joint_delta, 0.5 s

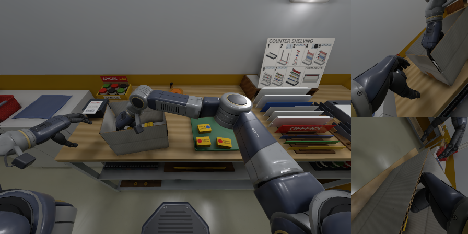R joints -10 86 -86 66 89 -58 -30, 449 216 102, 22 -5 -97, -17 98 -9, 43, tips 15 17 124, 24 75 125, 6 76 125, -10 43 56, -22 41 51. L joints 103 44 -52 117 85 -84 -27, 383 381 177, 35 -13 -93, -87 32 -38, 84, tips 15 3 125, 21 -96 125, 4 -96 126, -13 -97 122, -28 -97 106. Torso joints 559. Base. Head 0 47. Camera 112 2 569, 67 0 -74, 0 -100 0

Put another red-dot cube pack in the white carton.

R496434460481467566482485t501511498i499494499m500494499r500500500l500500500 L498506504500504499505499t500500500i500501500m500500500r500500500l500500500 T497 B500500500
